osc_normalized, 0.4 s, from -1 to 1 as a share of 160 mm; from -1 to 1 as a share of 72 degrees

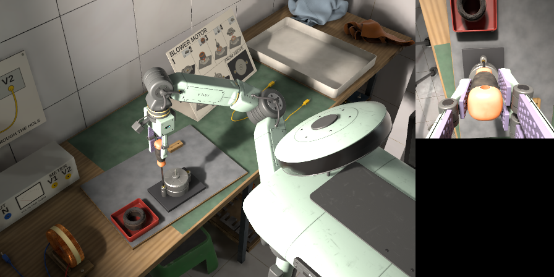R 629 113 1100, 2 5 -100, 100 -5 2, 31. Base. Camera -247 676 2148, 54 -47 -70, -65 -76 0

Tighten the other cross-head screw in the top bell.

[-0.002, -0.004, 0.000, 0.000, 0.000, 0.695, 1.00, 0.000, 0.000, 0.000]
